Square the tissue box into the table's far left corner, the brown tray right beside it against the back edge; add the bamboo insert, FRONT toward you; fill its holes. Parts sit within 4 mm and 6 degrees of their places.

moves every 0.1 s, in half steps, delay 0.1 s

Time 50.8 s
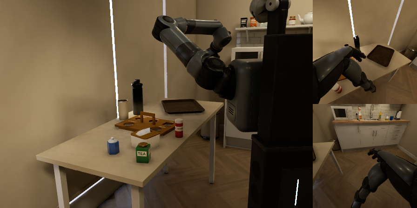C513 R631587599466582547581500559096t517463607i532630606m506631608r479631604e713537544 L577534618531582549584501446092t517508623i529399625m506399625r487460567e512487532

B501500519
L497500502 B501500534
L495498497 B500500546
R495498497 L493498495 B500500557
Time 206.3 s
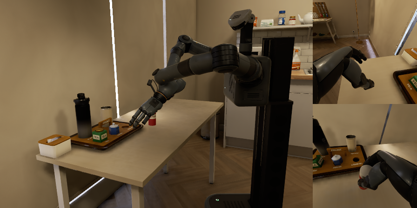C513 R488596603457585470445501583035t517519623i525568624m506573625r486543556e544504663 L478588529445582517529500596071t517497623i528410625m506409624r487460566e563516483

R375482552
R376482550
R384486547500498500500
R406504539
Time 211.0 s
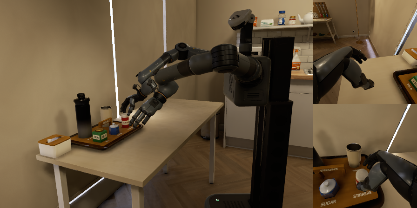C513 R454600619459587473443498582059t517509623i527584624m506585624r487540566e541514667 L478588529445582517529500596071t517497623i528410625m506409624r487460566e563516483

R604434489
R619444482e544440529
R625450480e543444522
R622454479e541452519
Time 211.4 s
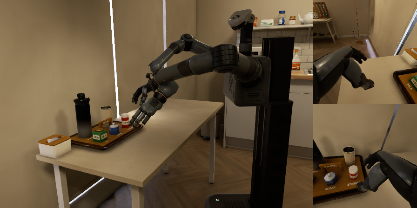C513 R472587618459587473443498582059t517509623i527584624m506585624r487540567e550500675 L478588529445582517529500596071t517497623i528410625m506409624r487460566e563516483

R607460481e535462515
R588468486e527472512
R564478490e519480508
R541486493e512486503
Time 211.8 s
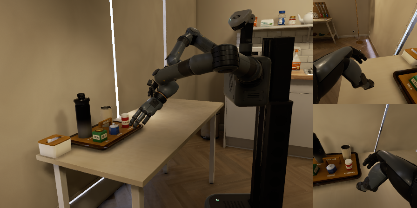C513 R499576614458587474443498582059t517509623i527584624m506585624r487540567e558492678 L478588529445582517529500596071t517497623i528410625m506409624r487460566e563516483

R519492495
hold
hold
hold
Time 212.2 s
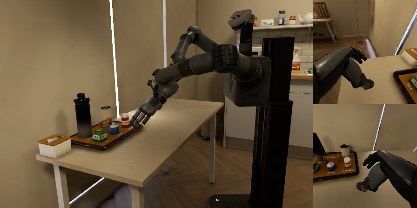C513 R504574613459587474443498582059t517509623i527584624m506585624r487540567e559490679 L478588529445582517529500596071t517497623i528410625m506409624r487460566e563516483

hold
hold
hold
hold
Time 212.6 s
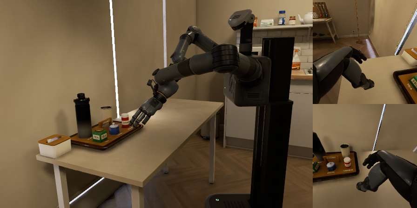C513 R504574613459587474443498582059t517509623i527584624m506585624r487540567e559490679 L478588529445582517529500596071t517497623i528410625m506409624r487460566e563516483

hold
hold
hold
hold
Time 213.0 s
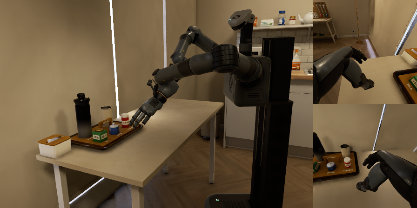C513 R504574613459587474443498582059t517509623i527584624m506585624r487540567e559490679 L478588529445582517529500596071t517497623i528410625m506409624r487460566e563516483

done
